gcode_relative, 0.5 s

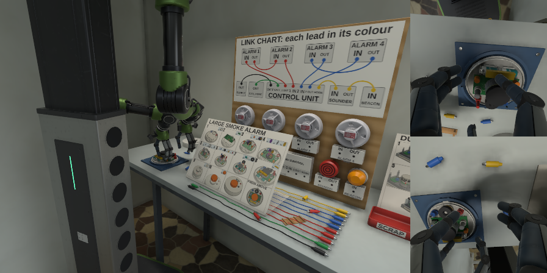R 407 -81 85, -1 1 -100, -35 -94 -1, 67, tips 0 -43 145, 12 42 146, -12 41 146. L 322 3 58, -1 -3 -100, 37 93 -3, 59, tips 0 39 145, 12 -38 146, -12 -38 147. Base. Camera -607 -623 474, 89 37 -27, 39 -92 1

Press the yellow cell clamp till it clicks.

T1 G91 G1 X-0.7 Y0.1 Z0.4 A0.0 B0.0 C0.0 S67.9
T2 G91 G1 X-0.7 Y0.3 Z-11.3 A0.0 B0.0 C0.0 S59.9
T2 M100 (thumb) 0.0 1.0 0.3
